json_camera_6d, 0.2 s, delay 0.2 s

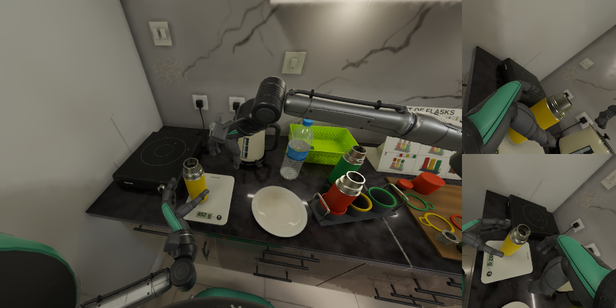R -16 11 445, 1 74 67, -71 -47 53, 69, tips 15 5 124, 24 89 125, 6 89 125, -10 40 66, -22 39 60. L -133 104 486, 34 -63 69, 94 23 -26, 96, tips 15 12 123, 22 -105 124, 4 -106 125, -13 -107 121, -28 -105 102. Base. Head 10 40. Camera 553, -1 -74 -67
{"right": {"position": [-0.016, 0.011, 0.445], "rotation": [-0.705, 0.482, -0.520, -0.709, -0.467, 0.529], "gripper": 0.069, "thumb": [0.015, 0.005, 0.124], "index": [0.024, 0.089, 0.125], "middle": [0.006, 0.089, 0.125], "ring": [-0.010, 0.040, 0.066], "little": [-0.022, 0.039, 0.060]}, "left": {"position": [-0.133, 0.104, 0.486], "rotation": [-0.006, -0.741, -0.671, 0.939, 0.226, -0.259], "gripper": 0.096, "thumb": [0.015, 0.012, 0.123], "index": [0.022, -0.105, 0.124], "middle": [0.004, -0.106, 0.125], "ring": [-0.013, -0.107, 0.121], "little": [-0.028, -0.105, 0.102]}, "base": [0.000, 0.000, 0.000], "head": [0.169, 0.700]}

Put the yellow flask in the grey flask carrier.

{"right": {"position": [-0.108, 0.006, 0.452], "rotation": [-0.705, 0.482, -0.520, -0.709, -0.472, 0.523], "gripper": 0.069, "thumb": [0.015, 0.004, 0.124], "index": [0.024, 0.089, 0.125], "middle": [0.006, 0.089, 0.125], "ring": [-0.010, 0.041, 0.065], "little": [-0.021, 0.039, 0.059]}, "left": {"position": [-0.133, 0.105, 0.486], "rotation": [-0.006, -0.741, -0.671, 0.939, 0.227, -0.259], "gripper": 0.096, "thumb": [0.015, 0.013, 0.123], "index": [0.021, -0.106, 0.124], "middle": [0.004, -0.106, 0.125], "ring": [-0.013, -0.107, 0.122], "little": [-0.029, -0.105, 0.102]}, "base": [0.000, 0.000, 0.000], "head": [0.169, 0.699]}
